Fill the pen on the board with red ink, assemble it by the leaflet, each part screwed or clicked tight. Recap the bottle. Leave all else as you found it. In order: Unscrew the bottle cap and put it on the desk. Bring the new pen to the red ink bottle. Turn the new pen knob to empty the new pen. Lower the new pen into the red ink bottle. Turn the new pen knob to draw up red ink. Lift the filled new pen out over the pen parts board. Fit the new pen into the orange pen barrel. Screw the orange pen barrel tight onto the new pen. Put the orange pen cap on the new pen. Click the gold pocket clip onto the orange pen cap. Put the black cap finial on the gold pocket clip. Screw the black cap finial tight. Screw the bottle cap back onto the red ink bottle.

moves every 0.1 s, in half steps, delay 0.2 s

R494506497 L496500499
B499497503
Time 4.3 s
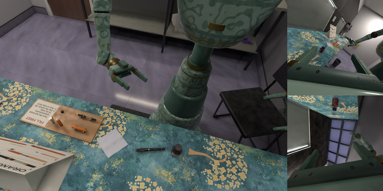C552 R493636377572508431562535570110e456569445 L620632339401507490488464593110e674581400

B497490511
B494481521
B492473531
B490467538
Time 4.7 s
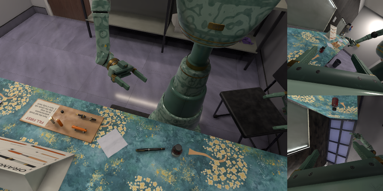C552 R493636377574508433561535571110e454568444 L621632342401506488486464592110e673581402

B489463541
B489462542
B489463542
B490468537
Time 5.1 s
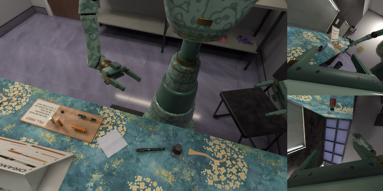C552 R487636376581508442552535578110e442568439 L618632357403507476475464590110e664581421

B492474530
B495482520
L500502497 B498491510
hold
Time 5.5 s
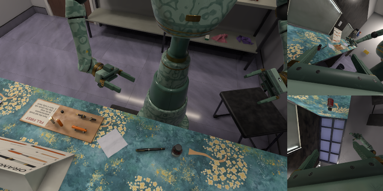C552 R482636375587508451544535583110e431568432 L614632369406507466466464587110e653581439

hold
hold
hold
hold
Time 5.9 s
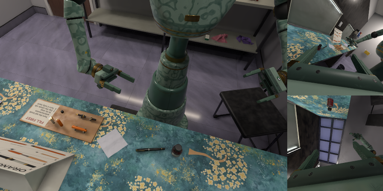C552 R482636374587508452543535583110e429568430 L615632370406506465465464587110e651581442

hold
hold
R507494490516502498460
R518480484537506497460
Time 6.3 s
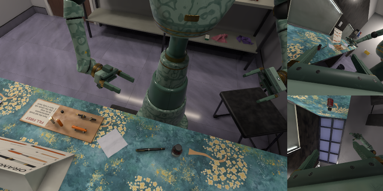C552 R482636375587508452543535583110e429568430 L614632370406507465465464587110e651581442

R534460474565512494460
R548442468586518492469 L496500499
R556432465597526492500
R556430463599534493500
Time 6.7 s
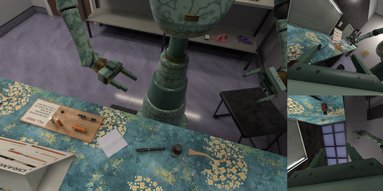C552 R488629371584523451550502587053e422559430 L614632370406507465465464587110e651581442

R552426458598544495500
R549426461595552498500
R555426467591556499500
R556424468588560499500
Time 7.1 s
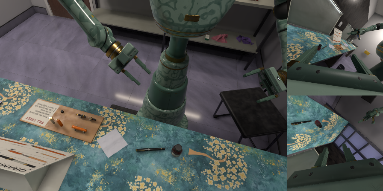C552 R501612363571554456570446547046e416540422 L614632370406506465465464587110e651581442

R552424467582570502500e547496420
R551426466576576508500
R551426463569582512500
R552424464562586516500
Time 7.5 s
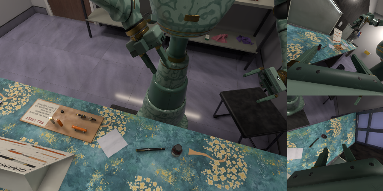C552 R515595357552579469574439470046e421534410 L614632370406507465465464587110e651581442

R551422466555590521500e629436385
R552420467550592523500e640420399
R551422468541592526500
R548426471533588527500
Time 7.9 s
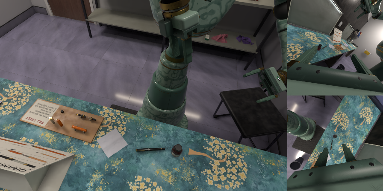C552 R527577350525595484536475410046e440526388 L614632370406507465465464587110e651581442

R535444478521566521500
R521464487513544515500
R506484491506522508500
hold
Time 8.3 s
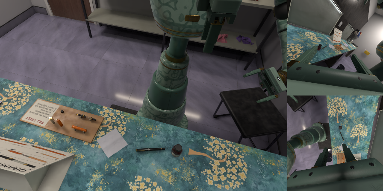C552 R538562345502600498482499402046e465511376 L615632370406506465465464587110e651581442

hold
hold
hold
hold
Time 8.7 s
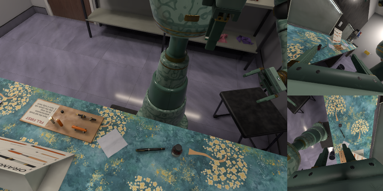C552 R538560345500600500476500403046e470508375 L614632370406507465465464587110e651581442

R496504496
R493506493 L496500499
hold
hold
hold
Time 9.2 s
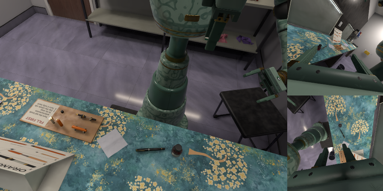C552 R538561345500600500476499403046e469509375 L614632370406507465465464587110e651581442

hold
R497504497 L491500497
L480498495500504503500
L463496489497510506500
L448492485494514509500
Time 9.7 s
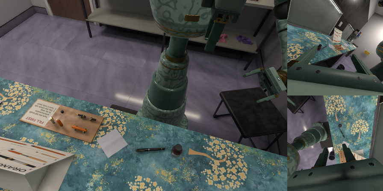C552 R538561344500600500476499403046e469509375 L614631370406506466466464587110e651581442

L433488480494518511500
L421480475493524513500
L412472473490528513500e471496427
L409466470489532511500e471490418
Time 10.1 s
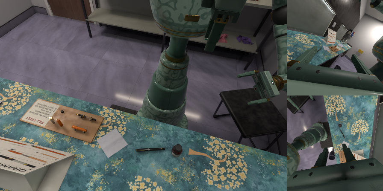C552 R538561344500600499476499403046e469509375 L602629366403497477479466592110e646583434

L408456466487536510500e464484411
L409448464487538507500e458474409
L415440461484540504500e454462404
L425434460483540500500e454450407
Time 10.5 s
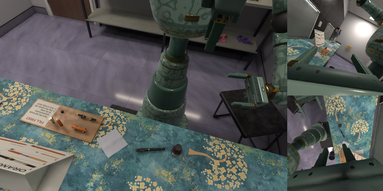C552 R538561344500600499476499403046e469509375 L582620359401487503506474596110e636583415

L436428457482538496500e458442411
L449424452480536492500e458430417
L457422447479534488500e455422423
L467422442480528483500e458418437
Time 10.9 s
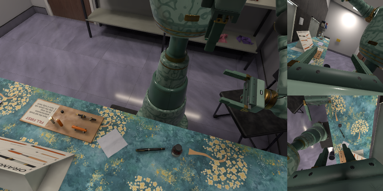C552 R538561344500600500476499403046e469509375 L567604351406490534535486593110e622572393

L475418442479522482500e471420449
L482418444477518480500e483422461
L488422446479514482500e490426468
L491428449480510483500e498434476
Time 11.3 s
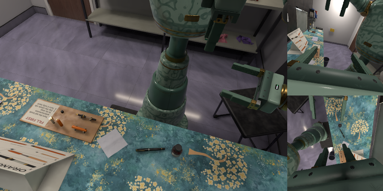C552 R538561344500600500476499403046e469509375 L561585340415509552552495585110e608553377

L492436453484506485500e504444482
L493448462489504489500e508454489
L494464469490504493500e513468493
L495480473493502496500
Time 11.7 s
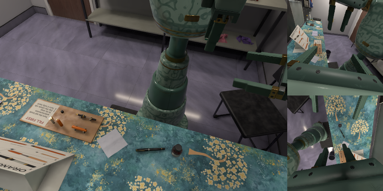C552 R538561344500600500476499403046e469509375 L560568333421527555557500582110e601538371

L496496479497500497500
hold
hold
hold
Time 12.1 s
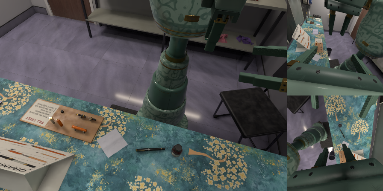C552 R538561344500600500476499403046e469509375 L559563331423532555558502581110e600533370

R497508497 L496512484
R497514497e527502495 L496518484e535512498
R497522497e527510495 L497524483e540520497
R499528496e527518495 L497528480e537526497
R496534496e525524494 L496536482e534534497
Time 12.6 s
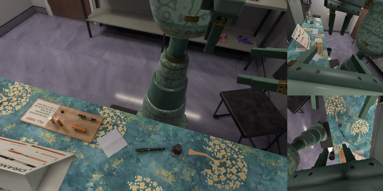C552 R538563344500600499476499403046e469510375 L559565331422532555558502581110e601534370

R496538496e525526494 L497542483e531536497
R497542497e525528494 L497544483501502501500e527536498
R497544497e525534494 L496548484e528542497
R497546497e524538493 L496550484e535546495
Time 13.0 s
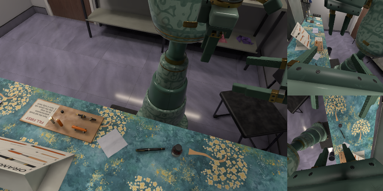C552 R538570344500600500476499403046e469516375 L559573331422532554558502581110e602540370

R497548497e524538493 L497550483e537544497
R497544497e524534493 L497546483501500499500e537542497
R497540497e524532493 L497544486e540540497
R497534497e524526493 L497538486e544536498
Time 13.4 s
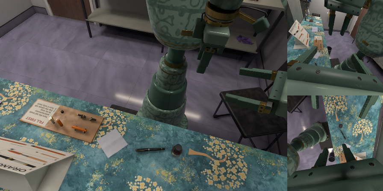C552 R538580344500600500476500403046e469525374 L559583331423531555559502581110e603550369

R497534497e524524493 L497536486500502500500e542534497
R497540497e524532493 L497542486e545540497
R496544496e523538491 L497546486e552548498
R497544494e523536491 L496546487501500501500e551548499
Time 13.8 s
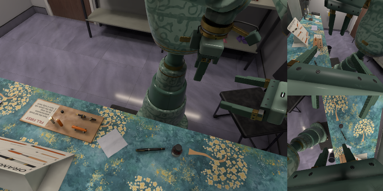C552 R538588344500600500476499403046e469533374 L559590331423532556559501580110e606558368

R497544497e524534490 L497546489e548546499
R497542500503500500500e523534491 L498544490e548544499
R497540497e523532491 L498542490e548542499
R497540497e521532490 L498542490e548544499
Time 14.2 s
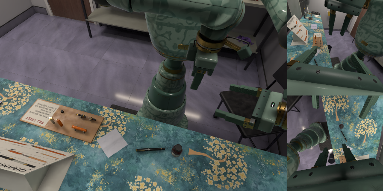C552 R538597344500600500476500403046e468542373 L559599330423531556559501581110e610568367

R497540497e521532490 L497542492e547544501
R497538497e521530490 L496540493e547542501
R497538497e521530490 L497538494e547542501
R497538497e521528490 L499538493e542540500
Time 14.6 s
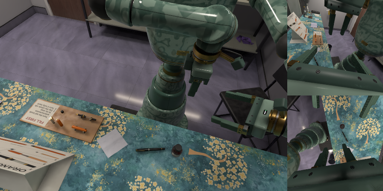C552 R538605344500600501476500403046e468550371 L559608330423531556559501580110e614577367

R497536497e521526490 L499536493e541540501
R497530497e521524490 L497532492e541536501
R497534497e520528488 L497534494e541538501
R497534497e520526488 L497534494501502499500e541538501
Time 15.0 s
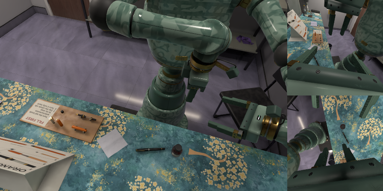C552 R538613344500600501476501403046e468558370 L559615330423531556559501580110e617585366

R497538497e521532487 L499540493e541546501
R497546497e520538486 L497548494e544552501
R497548497e520540486 L497550494e545554502
R497548497e520540486 L497548494e542554502
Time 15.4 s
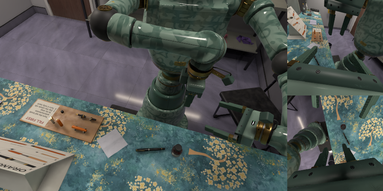C552 R538620344500600501476500403046e467566368 L559623330424531557560500580110e620594365

R497544497e521538484 L497546494e542552502
R497546497e520540483 L500546494e542552502
R499548499e520540483 L499548496501500501500e541554504
R499546499e520540483 L499548496e541554504
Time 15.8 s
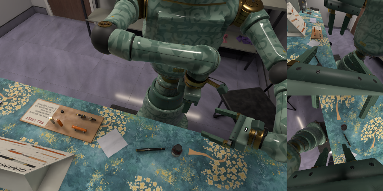C552 R538630344500600501476500403046e466576366 L559633330424531557560500580110e624605364

R497546497e520540483 L497546494e540552502
R497548497e518540481 L496546496e538554504
R497544497e518538481 L499544496e540552502
R497544497e518538481 L499544496e538552504
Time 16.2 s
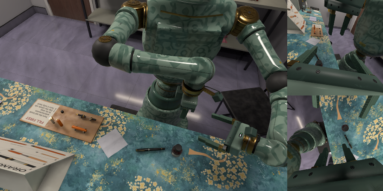C552 R538640344500600501476500403046e465586363 L559643330424530557560500580110e628616362

R497546497e520540480 L499546496e535552504
R497544497e520540480 L499546496e535552504
R499544499e520538480 L497544497500500500500e537552502
R499542499e520538480 L497542497e537552502
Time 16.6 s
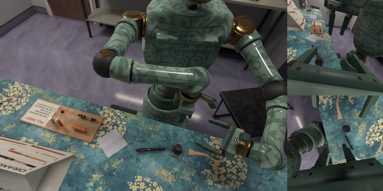C552 R538649344500600500476500403046e465596360 L559652330424530557560500580110e631628361

R496540499e520536480 L497538497e535550504
R496534499e520532480 L497534497e534546502
R499528499e521526481 L497528497500500500500e533540504
R499522499500500500500e522516486 L497520497e528530505
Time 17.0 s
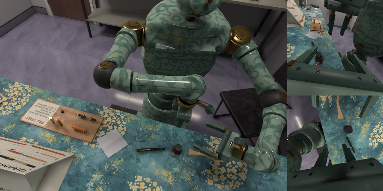C552 R538658344500600501476500403046e464606356 L559660330424531557560500580110e635639359

R499514499e523508488 L499514499e524518510
R497508500
R497506500500500500500 L499506499500500500500
hold
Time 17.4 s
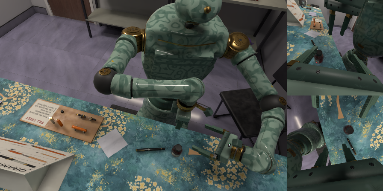C552 R538661344500600500476500403046e464611354 L559663330424531557560501580110e637646358

hold
hold
hold
R497512497e523502491 L497512494e518514510
R499526496e522518486 L497528494e520532505
